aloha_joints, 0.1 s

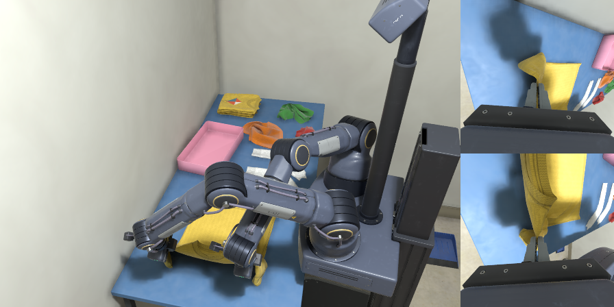R joints -62 94 16 41 -36 97 74, 290 253 126, 6 -52 -85, 9 -85 52, 3. L joints 20 52 -5 74 19 57 -29, 553 281 122, 6 -52 -85, 9 -85 53, 3. Torso joints 570. Base. Camera 28 1018 1159, 30 -74 -60, -93 -36 -3
[0.341, 0.913, -0.091, 1.295, 0.335, 0.988, -0.499, 0.03, -1.078, 1.641, 0.277, 0.712, -0.631, 1.689, 1.297, 0.03, 0.570, 0.000, 0.000, 0.000]

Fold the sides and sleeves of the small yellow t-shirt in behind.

[0.340, 0.911, -0.090, 1.302, 0.337, 0.983, -0.499, 0.00, -1.079, 1.642, 0.276, 0.711, -0.631, 1.690, 1.297, 0.00, 0.570, 0.000, 0.000, 0.000]
